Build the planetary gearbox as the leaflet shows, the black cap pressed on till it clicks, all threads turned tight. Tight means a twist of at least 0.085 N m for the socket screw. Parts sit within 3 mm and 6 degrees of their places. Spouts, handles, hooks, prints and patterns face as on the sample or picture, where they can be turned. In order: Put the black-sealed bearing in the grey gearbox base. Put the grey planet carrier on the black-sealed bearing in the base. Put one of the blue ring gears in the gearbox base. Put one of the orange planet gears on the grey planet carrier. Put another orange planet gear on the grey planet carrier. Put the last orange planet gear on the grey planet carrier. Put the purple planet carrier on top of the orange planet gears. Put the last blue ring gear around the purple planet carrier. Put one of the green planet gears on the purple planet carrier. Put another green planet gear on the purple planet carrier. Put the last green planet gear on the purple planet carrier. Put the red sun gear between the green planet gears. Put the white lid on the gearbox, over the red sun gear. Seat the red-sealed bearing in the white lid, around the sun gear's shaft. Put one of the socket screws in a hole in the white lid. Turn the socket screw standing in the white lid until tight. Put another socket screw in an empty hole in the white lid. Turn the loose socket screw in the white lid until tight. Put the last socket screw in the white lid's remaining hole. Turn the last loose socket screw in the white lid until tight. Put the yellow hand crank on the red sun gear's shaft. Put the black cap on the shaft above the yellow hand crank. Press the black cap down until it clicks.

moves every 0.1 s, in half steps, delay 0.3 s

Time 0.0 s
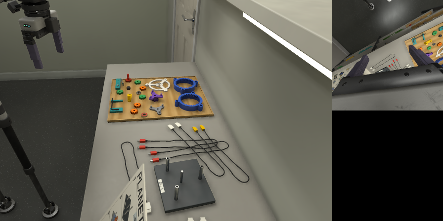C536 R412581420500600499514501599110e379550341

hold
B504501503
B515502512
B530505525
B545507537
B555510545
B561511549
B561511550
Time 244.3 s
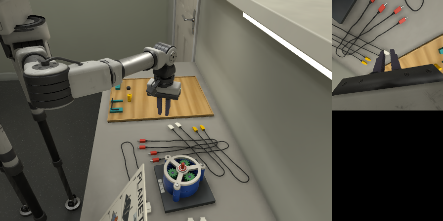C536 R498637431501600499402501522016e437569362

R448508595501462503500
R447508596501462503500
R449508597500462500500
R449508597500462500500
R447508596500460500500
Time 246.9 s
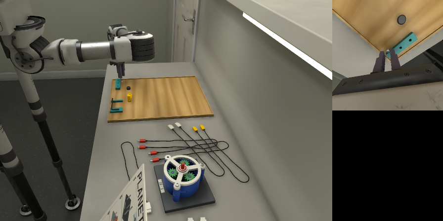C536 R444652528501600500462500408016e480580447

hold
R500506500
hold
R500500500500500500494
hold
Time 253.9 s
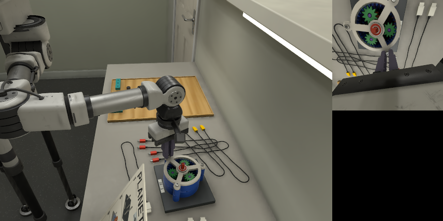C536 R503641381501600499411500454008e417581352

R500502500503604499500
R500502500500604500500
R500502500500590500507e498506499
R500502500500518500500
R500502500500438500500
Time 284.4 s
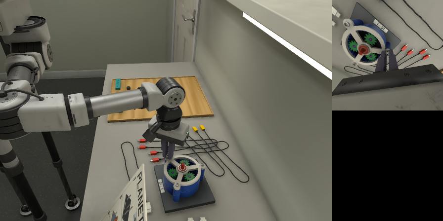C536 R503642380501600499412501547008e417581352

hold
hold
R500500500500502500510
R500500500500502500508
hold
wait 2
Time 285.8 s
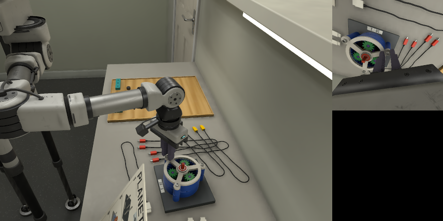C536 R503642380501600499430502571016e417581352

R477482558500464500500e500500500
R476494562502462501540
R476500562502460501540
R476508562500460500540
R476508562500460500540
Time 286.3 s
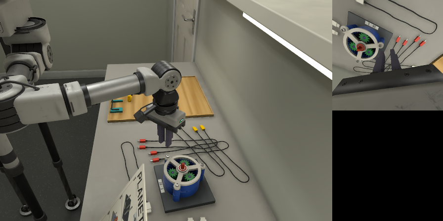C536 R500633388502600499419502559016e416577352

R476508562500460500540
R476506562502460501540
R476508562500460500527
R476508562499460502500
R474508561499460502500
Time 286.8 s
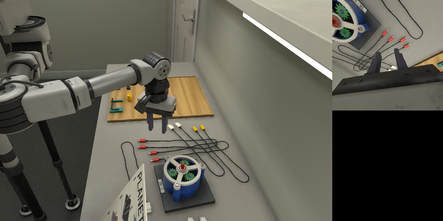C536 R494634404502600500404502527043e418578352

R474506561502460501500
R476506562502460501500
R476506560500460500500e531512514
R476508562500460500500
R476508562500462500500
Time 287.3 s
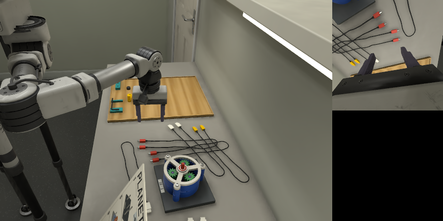C536 R487636419501600500400501491070e423578354

R476506562500462500500
R476506560500460500500
R474508561500460500500
R474508561500460500500
R476508562500460500500
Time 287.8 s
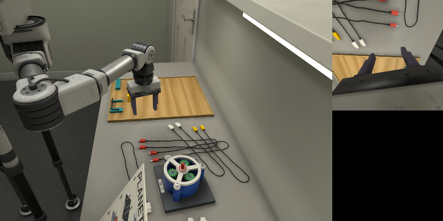C536 R481638435501600500410501457070e432580358

R476506562500460500500
R476506562500460500500
R476508562500462500500
R476508562502462501500
R474506561502460501500e545510543
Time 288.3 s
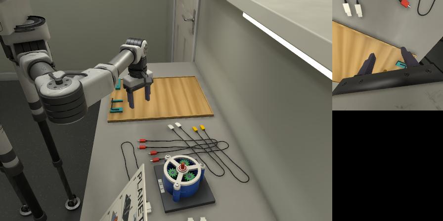C536 R474640451501600500431501428070e443580365

R475506559500460500500e546508546
R476508562500460500500e547508549
R476508562500460500500e547504557
R476508562500460500500e545508557
R476510560500460500500
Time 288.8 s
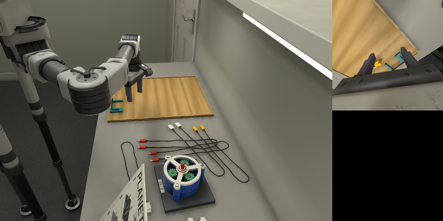C536 R468642466501600500460501408070e455582376

R476514560500460500500
R476518557500462500500
R482520545500472500500
R487522529500484500500
R493516514
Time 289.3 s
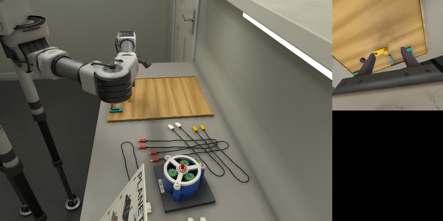C536 R461644482500600500495500400070e467583391

hold
R500500500500500500500
hold
R500502500
R500510500
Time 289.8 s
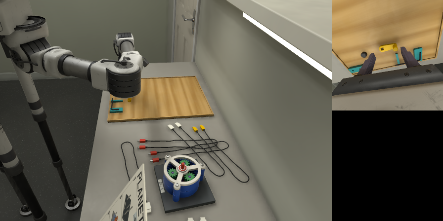C536 R458648489500600500509500400070e471585399

R498520499500498500500
R499538497
R501552498
R500546500
R499530502
R500514500
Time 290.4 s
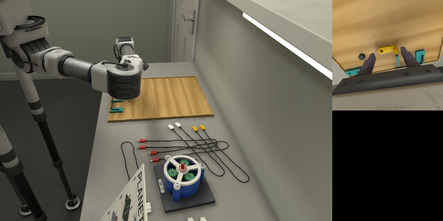C536 R458654488500600500510500401070e471587399

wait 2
R500500500500500500460
R500500500500500500460
R500500500500500500460
hold
R500500500500500500460
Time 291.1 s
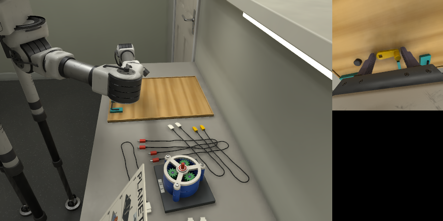C536 R458659488500600500510500401070e471590399

R500500500500500500490
R500500500500500500490
R500500500500500500490
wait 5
R500484500
R501462498
R506436483
R515422465500498500500
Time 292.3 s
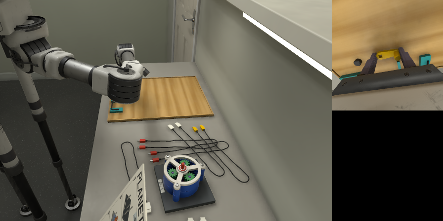C536 R458659488500600500510500401059e471590399

R529428438
R539448414500496500500e442482410
R547470398500496500500
R547484394500496500500
R550488393
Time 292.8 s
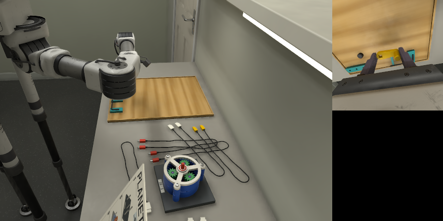C536 R461644482501600500511500401059e467582391

R549488395498496499500
R549488395
R548488392500496500500
R548488392500496500500e429502455
R550488393e438504464
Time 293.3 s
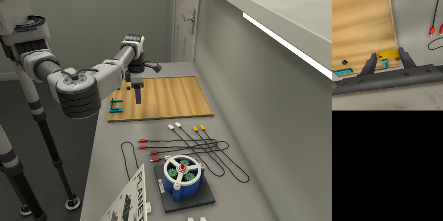C536 R474639455501600500514500401059e447580368

R549488395498496499500e448502474
R549488395
R547490394498496499500
R547488394
R547488394500496500500
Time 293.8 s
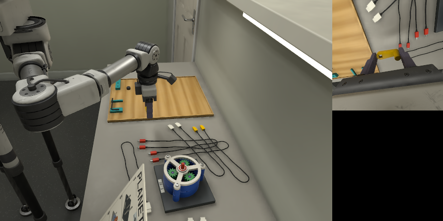C536 R487636428501600500518500402059e429580357

R549488395500496500500
R550488393498496499500
R549488395
R547490394498496499500
R546492396
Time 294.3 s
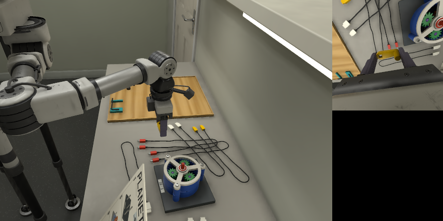C536 R499633401500600501521501402059e421579353

R546498400498496499500
R543508410
R530518437
R515524465
R506518488
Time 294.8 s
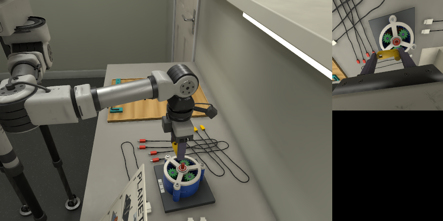C536 R511631374501600500524500403059e423578354

hold
hold
hold
R500502500
R502506501
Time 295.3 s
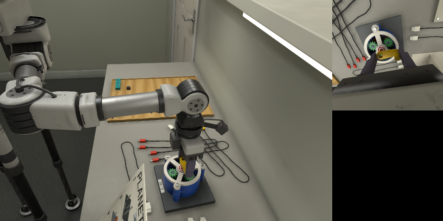C536 R516634364501600499524499403059e425580355

R502508501
R499510502500498500500
R498510499
R500508500
R500506500
hold
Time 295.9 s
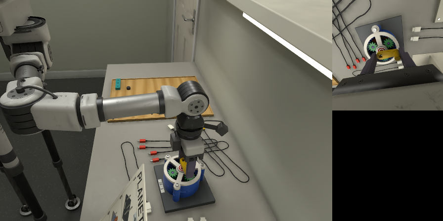C536 R516636365501600499525499403059e425581355

R500504500
hold
hold
R500512500
R500520500
R500522500
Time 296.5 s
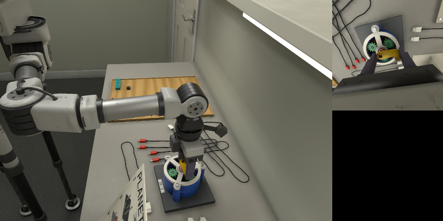C536 R516637364501600500525499403059e425581355

R500524500
R500526500
R500526500
R500524500
R500522500
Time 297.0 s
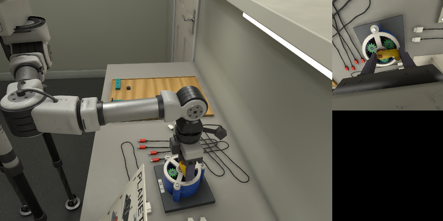C536 R516639364501600500525500403059e425582355

R500524500
hold
hold
R500512500
R500502500500500500510
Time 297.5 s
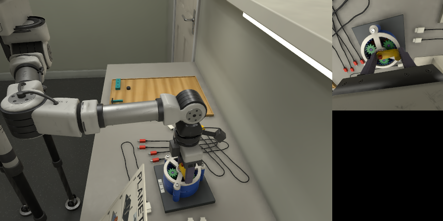C536 R516641364501600500525500403060e425583355

R500500500500500500508
hold
hold
hold
hold
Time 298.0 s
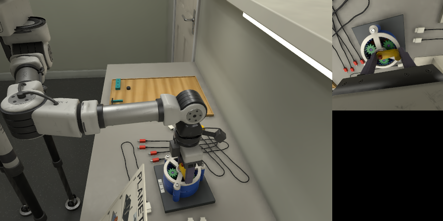C536 R516641364501600500525500403065e425583355

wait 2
R500492500
R500480500
R500460500
R499446506
R485448539500502500500
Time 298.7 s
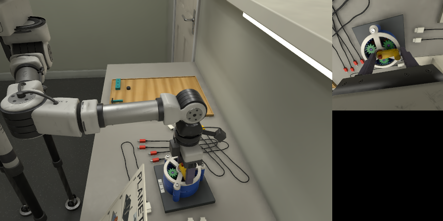C536 R516640364501600500525500403068e425583355

R468462576500504500500
R459482598500506500500
R457498606500506500462
R457508608502506501500
R456510610502506501500
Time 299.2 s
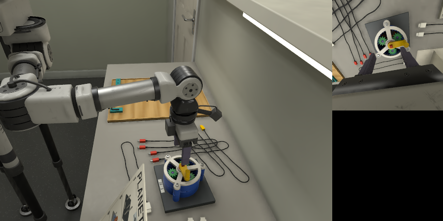C536 R512629374502600500523499403068e423577354

R456510610502506501500
R456510610501506503500
R456510610501506503500
R456510610502506501500
R454510609500506500500e537506514
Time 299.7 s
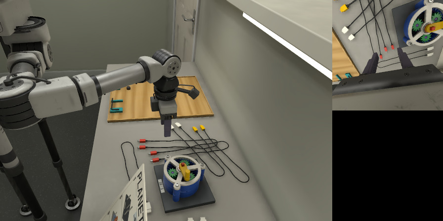C536 R500631402502600500518499402045e422576354

R455510607500506500500
R457512608502506501500
R457512608502506501500
R456510610502506501500
R456508610500506500500
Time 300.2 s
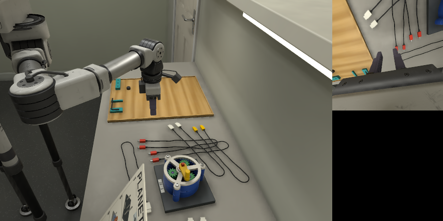C536 R488633430501600499512499401030e431576358

R456510610500506500500
R457510608502506501500
R455510607502506501500
R454510609502506501500e575506583
R454510609500506500500e575508596
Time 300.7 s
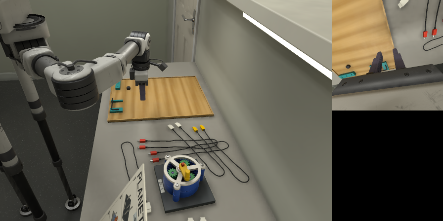C536 R477636458501600499507499400030e448574370

R456510610500506500500
R457508608502506501500
R457510608502506501500
R456520605502506501500
R458532600500506500500
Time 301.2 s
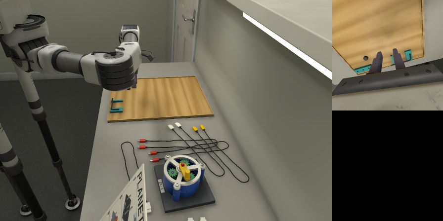C536 R465639486501600499502499400030e468575393

R468548576500506500500
R481558546
R492546521
R497524505
R500508500
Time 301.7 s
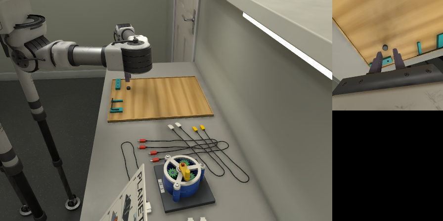C536 R455647509501600499496499400030e478578421

hold
hold
hold
R500516500
R500532500
R500538500
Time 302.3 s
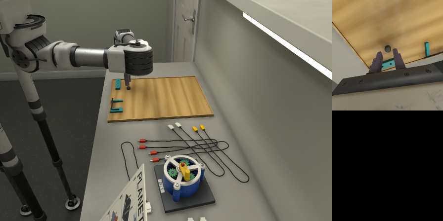C536 R454652511501600500496500400030e479581424

R500532500e500522500
R500520500e499518502
hold
hold
R500500500500500500471
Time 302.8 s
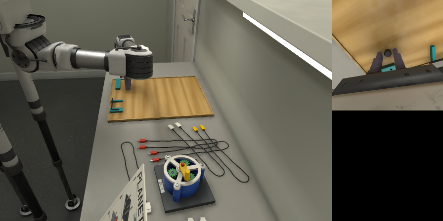C536 R454659511500600500496500400030e479585425

hold
hold
hold
hold
hold
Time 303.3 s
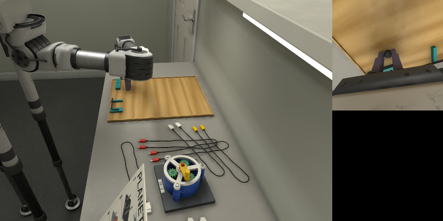C536 R454659511500600500496500400019e479586425

R498482499
R499462497
R505436485500506500500
R515422465500514500500
R527430438500520500500
R536448415500522500500
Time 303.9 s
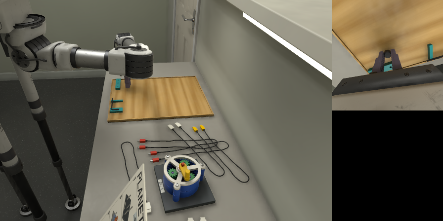C536 R454654510501600500496500400019e479584424

R543468401500522500500
R544480395500524500500
R545488393500524500500e441496390
R544488395500524500500e436500396
R544488395499522502500e432498405
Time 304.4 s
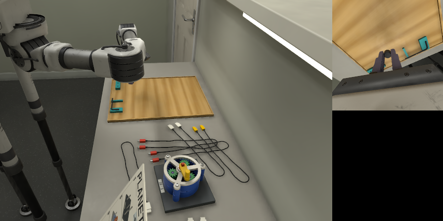C536 R463640491501600500478500402019e473575404

R545488393497522501500e430496413
R545488393498524499500
R544486395498524499500
R544488395500524500500
R544488395500522500500
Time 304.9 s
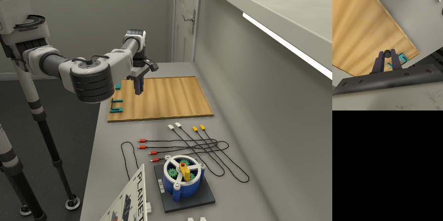C536 R474637464500600500458500409019e456575377

R545488393500522500500
R543488392498524499500
R543488394498524499500
R544488395498524499500e454500477
R544486395500522500500e459506479
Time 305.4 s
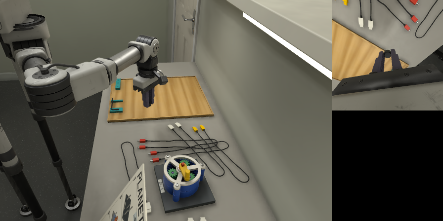C536 R486634437500600500440500420019e437573362

R544488395500522500500
R544488395498524499500
R543488394498524499500
R544486395500522500500
R545488393500522500500
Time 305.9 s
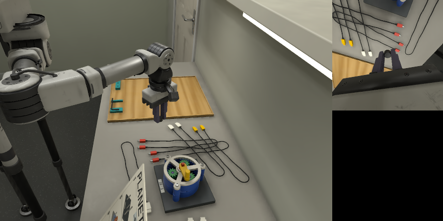C536 R497631409500600500425500434019e425573355

R544490395498524499500
R543494396498524499500
R538510407498520499500
R533528422498516499500
R519538454
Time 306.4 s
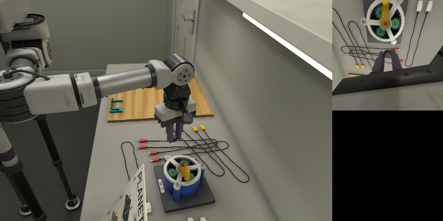C536 R509628382500600500413500451019e422572354

R508534484
R502520501500500500500
hold
hold
R499500502
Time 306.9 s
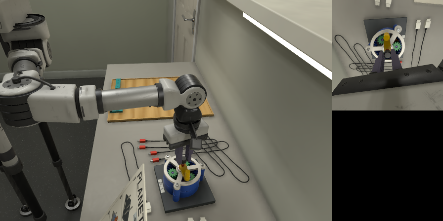C536 R514634369500600499409500459019e425575355

hold
R500504500
R500508500
R500510500
R500508500
R500508500
R500508500
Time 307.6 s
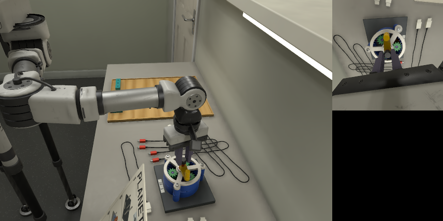C536 R514635369500600500409500459019e425576355

R500508500
R500508500500500500510
R500506500500500500507
hold
hold
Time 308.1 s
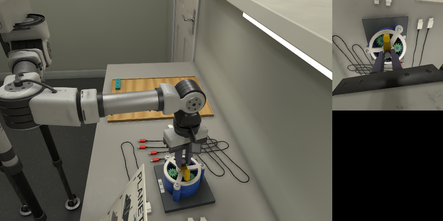C536 R514637369500600500409500459019e425577355

hold
hold
hold
hold
R499486502
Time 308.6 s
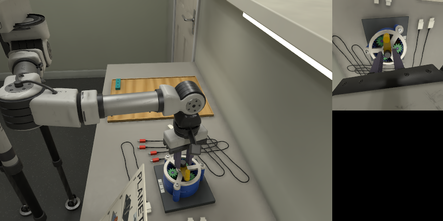C536 R514638369500600500409500459026e425577355

R499476502500500500474
R499480502
R500492500
hold
hold
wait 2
